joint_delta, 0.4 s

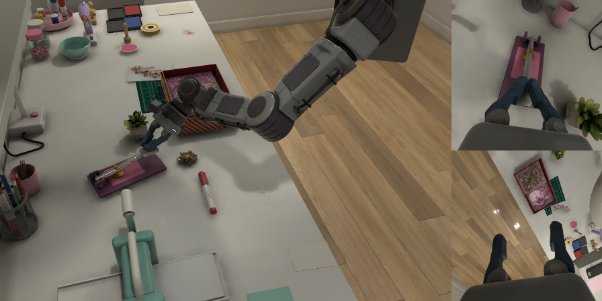R joints 164 26 56 100 69 -62 59, 334 -141 489, 11 19 -98, 96 22 15, 72. L joints 40 28 111 77 -27 80 76, 510 267 70, 56 56 -61, 71 -70 1, 0. Torso joints 574. Base. Camera 151 1044 775, 15 -74 -66, -98 -19 0

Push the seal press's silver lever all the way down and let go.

R502501499500502498498500 L492486494475499483509501 B500500500
